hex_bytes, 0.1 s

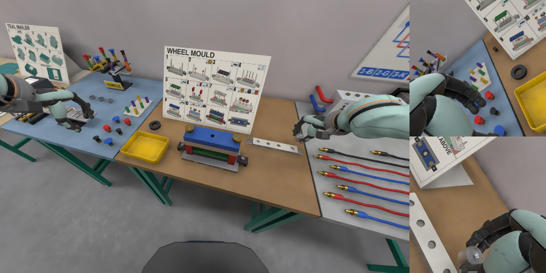R 333 367 309, 0 100 1, -6 -1 100, 19, tips 13 23 104, 20 54 106, 5 56 105. L -325 250 264, 0 100 1, -2 1 -100, 37, tips 13 -15 104, 20 -64 106, 6 -64 105. Base. Head 1 39. Camera 1304, 0 76 64, 100 0 0

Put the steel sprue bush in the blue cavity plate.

8B77FB7227FC7FF825F2680080D8008008008008008008008008008008008008008C3800800800800800800800800800800800800800800
